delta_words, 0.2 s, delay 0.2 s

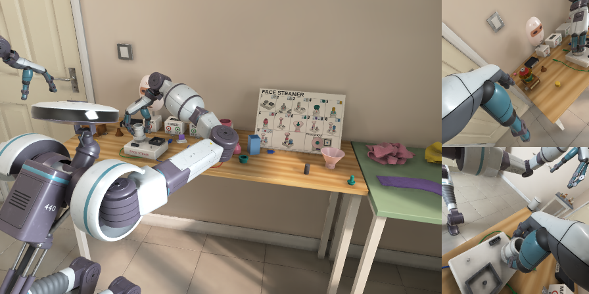R -378 620 1413, 1 100 -1, -99 1 -15, 37, tips 22 27 153, 34 85 154, 8 85 154. L -815 448 1420, 0 100 0, -47 0 -88, 119, tips 21 14 152, 30 -130 154, 6 -130 154. Base. Camera 722, 1 44 90, 100 -3 0

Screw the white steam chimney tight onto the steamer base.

R left 1 up 1 cw 45 close 15t502525494i498488497m500488496 L right 0 B500500500
